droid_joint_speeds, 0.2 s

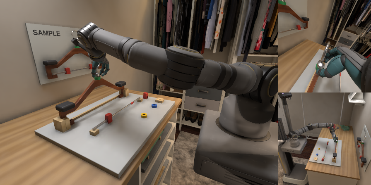R joints -54 80 -101 64 51 73 93, 636 49 1033, 49 -3 -87, -6 -100 0, 33, tips 12 17 104, 18 62 105, 4 63 105. Torso joints 531. Base. Camera 163 520 1166, 45 -83 -33, -88 -48 0

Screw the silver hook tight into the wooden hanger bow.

[-0.14, -0.12, -0.03, 0.22, -0.04, -0.05, -0.28, 0.40, 0.002, -0.053, 0.000, 0.000, 0.047, 0.000, 0.000, 0.047, 0.000, 0.000, 0.000, 0.000, 0.00]
